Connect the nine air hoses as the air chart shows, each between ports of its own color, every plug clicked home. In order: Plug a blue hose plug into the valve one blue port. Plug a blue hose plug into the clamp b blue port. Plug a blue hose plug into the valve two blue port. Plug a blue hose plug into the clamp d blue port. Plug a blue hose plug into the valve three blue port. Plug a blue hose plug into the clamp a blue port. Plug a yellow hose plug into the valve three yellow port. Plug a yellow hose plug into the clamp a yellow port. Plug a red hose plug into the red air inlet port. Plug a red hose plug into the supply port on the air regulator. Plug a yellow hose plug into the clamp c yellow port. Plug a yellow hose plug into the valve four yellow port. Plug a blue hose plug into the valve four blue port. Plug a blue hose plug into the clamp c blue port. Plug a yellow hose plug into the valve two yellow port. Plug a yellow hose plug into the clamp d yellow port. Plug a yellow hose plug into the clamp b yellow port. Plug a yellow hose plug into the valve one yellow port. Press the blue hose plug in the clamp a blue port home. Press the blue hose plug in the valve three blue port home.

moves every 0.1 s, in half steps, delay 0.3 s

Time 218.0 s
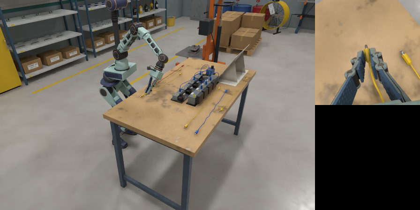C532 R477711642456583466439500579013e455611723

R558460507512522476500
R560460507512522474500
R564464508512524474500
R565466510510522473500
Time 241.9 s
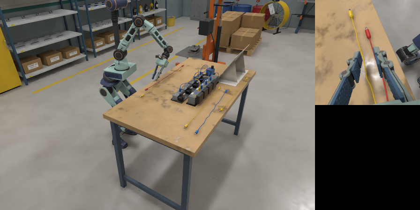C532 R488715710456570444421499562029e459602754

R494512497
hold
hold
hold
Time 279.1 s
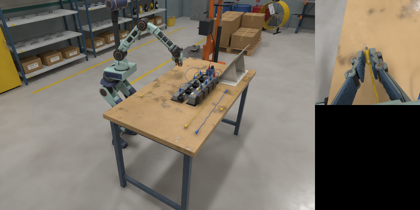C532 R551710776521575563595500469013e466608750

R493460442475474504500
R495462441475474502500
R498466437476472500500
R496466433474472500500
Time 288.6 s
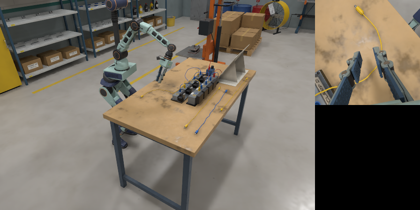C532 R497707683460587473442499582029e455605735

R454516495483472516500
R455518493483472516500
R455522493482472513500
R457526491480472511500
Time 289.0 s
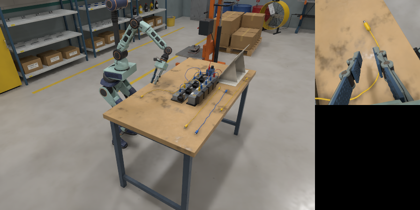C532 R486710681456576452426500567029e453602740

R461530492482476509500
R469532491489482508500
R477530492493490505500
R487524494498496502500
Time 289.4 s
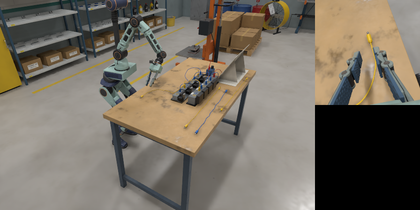C532 R476715679462564433413500549029e453600745

R494514497
hold
R498500500
hold
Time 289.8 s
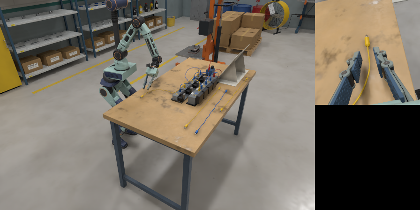C532 R471721678466558426409499541029e457603745

R500500498500500500495
R496500487500502500500
R486502470498506500500
R481504455498510500500
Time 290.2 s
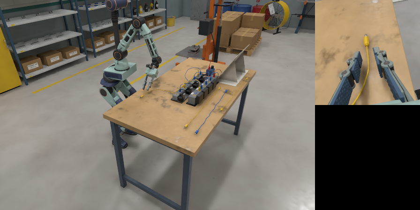C532 R470722677466558426409499541029e458603745

R478506448498510498500
R479510454500508498500
R485518467500504500500
R491522480
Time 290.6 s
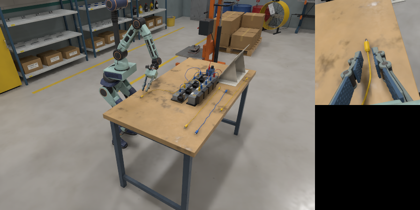C532 R468723671463557427411499545024e458604742

R496524489
R497518493
R497512495
R497506495
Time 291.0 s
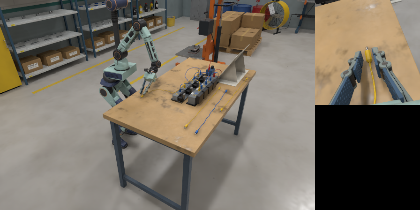C532 R464726664460557428413500549024e460608737

R498502498
hold
R500500502500502500476
R500500500
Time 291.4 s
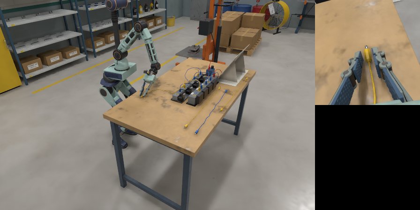C532 R464729662460557428413500548024e462610736

R500500500500500500500
hold
hold
hold
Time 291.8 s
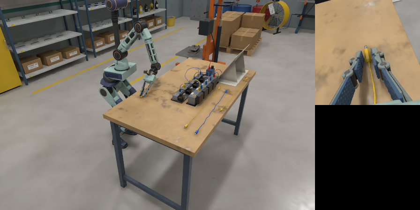C532 R464729662460557428413500549015e462610736

hold
hold
R502488500505504497500
R504472501509508495500
R510456502514514490500
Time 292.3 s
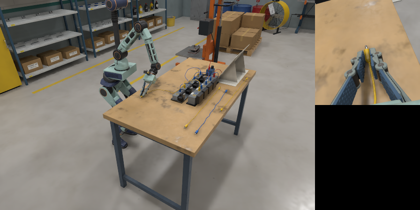C532 R464729662460557428413500549013e462610736

R518448503520522487500
R522444503523524485500
R528444504523524483500
R534444505521524481500
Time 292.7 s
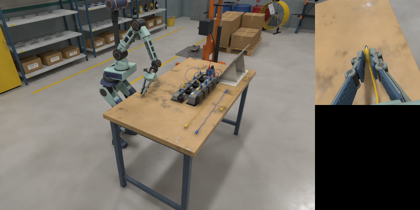C532 R465724663458563435416501554013e456605736

R538446506521524479500
R540448504519524479500
R540448502519524479500
R544450501520524477500
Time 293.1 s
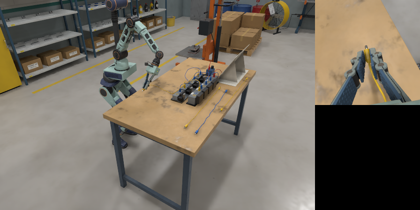C532 R471711664458578455427500569013e446600735

R547450497518524476500
R551452496516524476500
R554454494514522474500
R556458490514522474500
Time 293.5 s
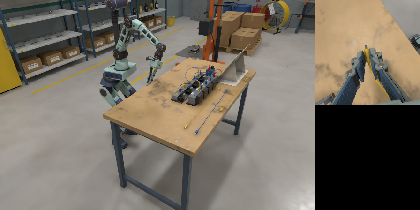C532 R480700665466591475441500581013e442599733

R560460489512524474500
R565466486510524473500
R569470482510522471500
R572476479509522471500
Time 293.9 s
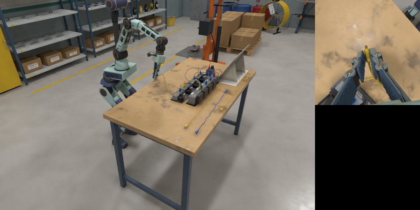C532 R492689664481598491456500590013e442601728

R573482475507524471500
R577488473507524471500
R578496469505524470500
R582504464503524470500
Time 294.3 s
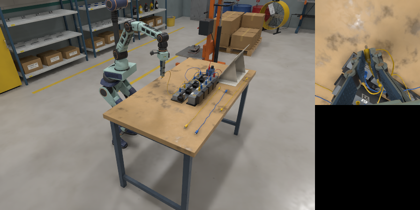C532 R507682660501600501473500596013e444605721

R583510462501524470500
R585518460499526469500
R585526459498528471500
R586532457496528473500
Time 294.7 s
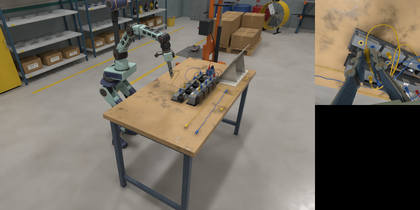C532 R525680653523597503491499600013e448612715

R586542453494528473500
R580548454494528475500
R573556459493528479500
R559556469494522485500
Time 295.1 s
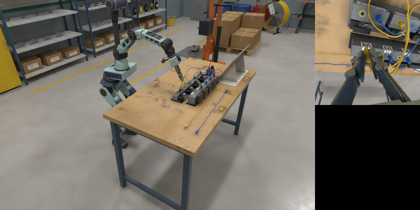C532 R543685644542591496511499599013e453619710

R542552478495514491500
R522540487497506495500
R509528495
R502512498
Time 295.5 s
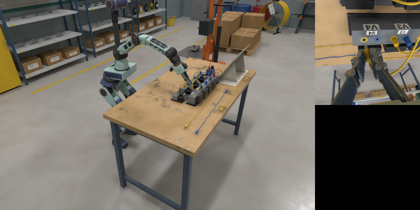C532 R559697635553583484530499595013e459628707

hold
hold
hold
R498502500500502500500
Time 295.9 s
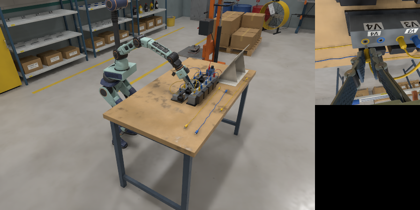C532 R563703633554582481533500594013e461631706

R500506500
R500508500
R500510500
R500510500
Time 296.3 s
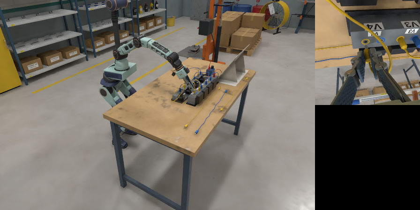C532 R562703633554582481533500594013e461631706

R500510500
R500510502
R500510500
R500514500
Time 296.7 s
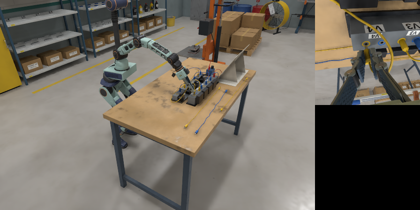C532 R562705633554582481534500594013e462632706

R500518500
R500520498
R500518498
R500518498
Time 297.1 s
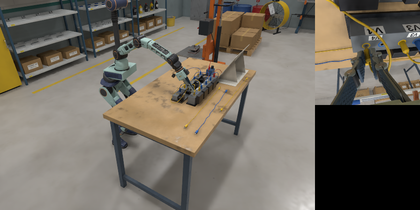C532 R562707634554582481533500594013e461632706

R500522498
R500526498
R500530498
R500534500
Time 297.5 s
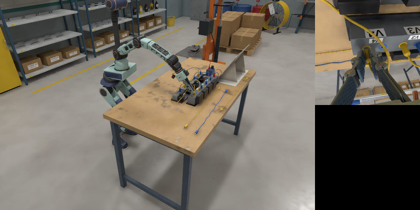C532 R562708634555581481533500594013e461632705

R500532500
R500536500
R500540498
R500546500
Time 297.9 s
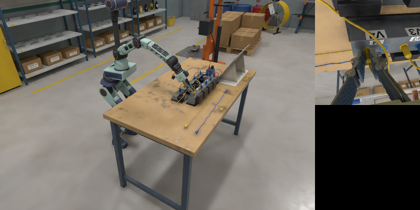C532 R562710634556581480534500594013e461632705

R503506496502500502500
R502506498501500504500
hold
hold
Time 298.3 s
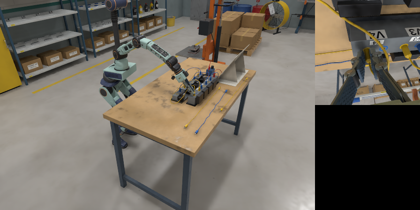C532 R562710634557580480534500594013e461632705

hold
hold
R500502500500500500500
hold
hold
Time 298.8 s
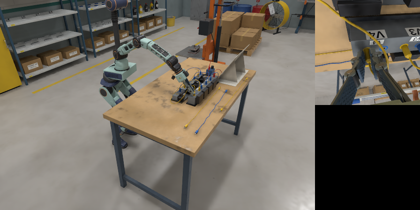C532 R562710633556581480533500594013e461632705

hold
R500502500500500500516
hold
hold
R502500500
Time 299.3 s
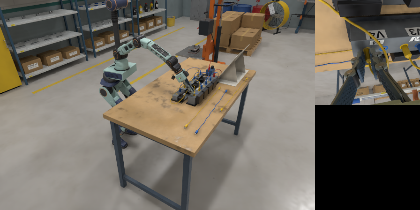C532 R562710633556580480533500594013e461632705

R502498500
R496492501501500504500
R489480504
R483458507
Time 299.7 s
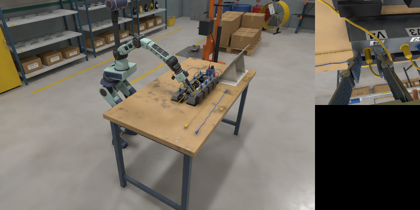C532 R562710633556580480533500594029e461632705

R472440508
R468430511502500502500
R468428513501498504500
R458434524503490509500
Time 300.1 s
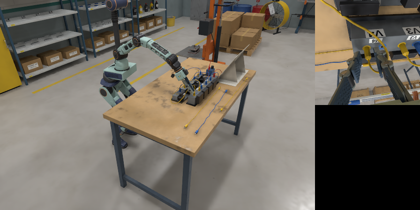C532 R560705634555582480533500594029e459628707

R445444540506484515500
R435462557507478521500
R428480572506474525500
R423492579506472527500
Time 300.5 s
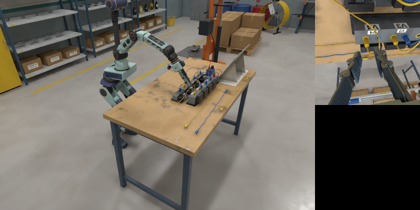C532 R552690638553583483530500595029e453618711

R421494581506474527500
R421496581506474529500
R423496579504474529500
R423496581501472531500
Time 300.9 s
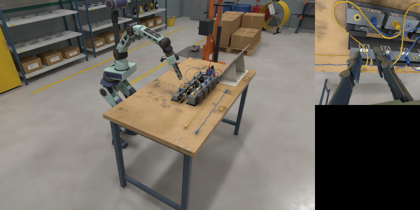C532 R537684653540592494513501599029e446609717

R423494581499472530500
R423496581497474530500
R421496581497474530500
R421494579498474528500
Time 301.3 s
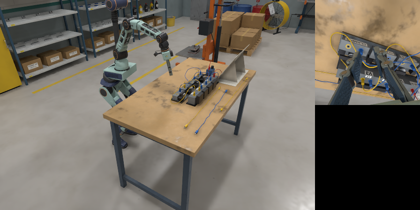C532 R520683670521598501493500600029e440600727

R423494577496474528500
R423494579494474527500
R425494580492474527500
R430494570492476523500
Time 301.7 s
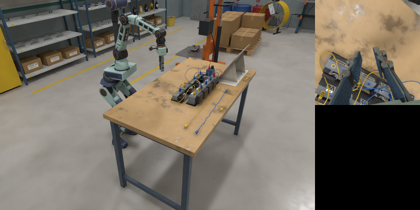C532 R502681688500600500474500597029e433593739

R438494561493480521500
R455494544496486516500
R474498526498492510500
R488500510499496504500
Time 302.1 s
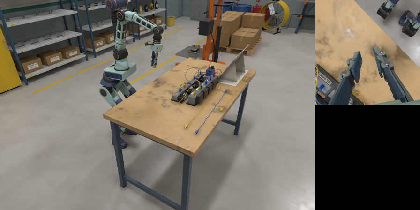C532 R486680704483598492456500590029e424588752

R497500504500498502500
hold
hold
hold
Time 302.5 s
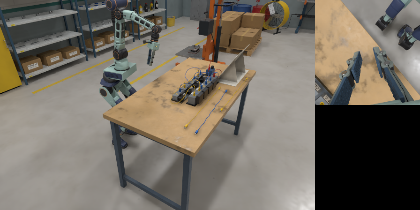C532 R479679711477596487450499586029e420587757

B500499499
B500497498
B499494497
B498491496
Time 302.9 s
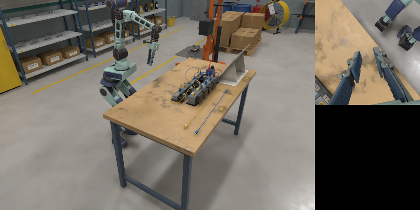C532 R479679711476596487449499586029e420587757

B498488494
B498486493
B498484492
B497481490
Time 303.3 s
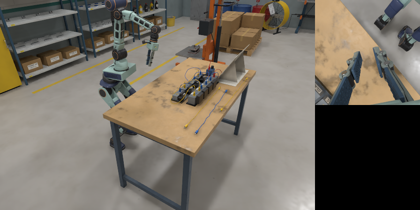C532 R477679708476596488450499587029e419587755

B497479489
B497476488
B496475487
B496472486
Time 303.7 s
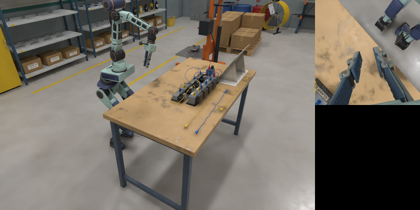C532 R471679699475596488453499588029e414587748

B496471485
B495469484
B495467483
B494465482
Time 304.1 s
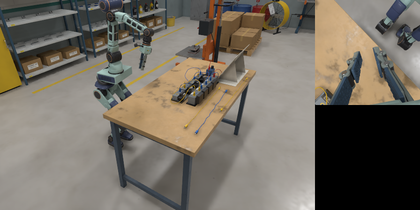C532 R462679686475596489456499590029e407587738

B494465482
B494464481
B495462480
B494462480
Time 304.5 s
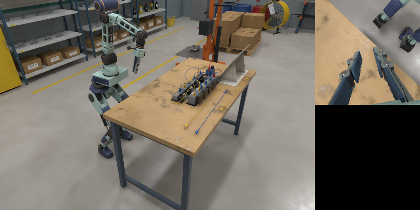C532 R449679671474596491461499592029e398587726

B494461480
B494461480
B494461480
B494461480
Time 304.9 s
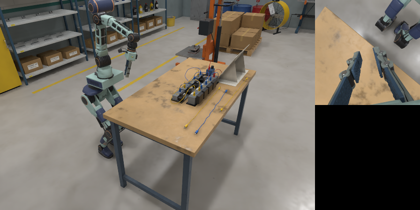C532 R434679654474596492467499594029e386587712

B494461480
B494461480
B494461480
B494463481
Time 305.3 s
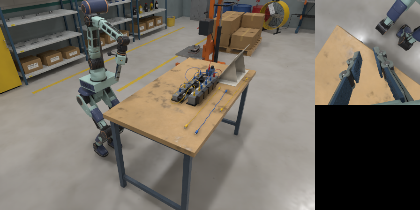C532 R417679638474596494473499596029e373587699

B494464481
B494465482
B495466483
B495467483
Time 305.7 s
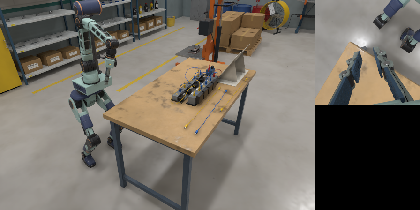C532 R400679623473596496479499598029e360587686

B495469484
B496472485
B496474486
B496475487
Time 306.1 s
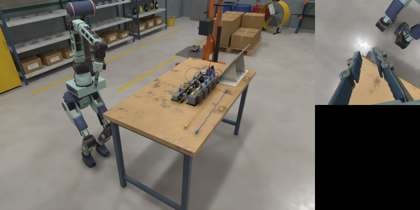C532 R383679610473596497484499599029e347587676

B497477488
B497479490
B497482491
B498484492
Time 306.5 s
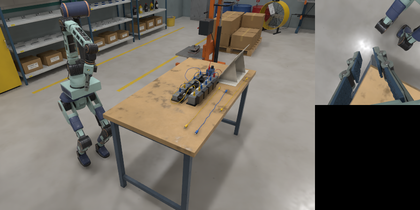C532 R371679602473596498488499599029e336587668

B498487493
B498490495
B499492496
B500495497
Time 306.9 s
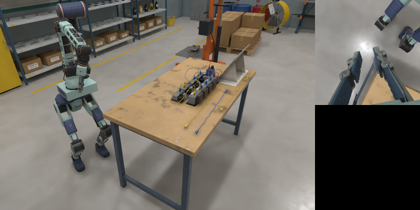C532 R362679596473596499491499600029e329587663

hold
B502498497
B507494491
B514489484
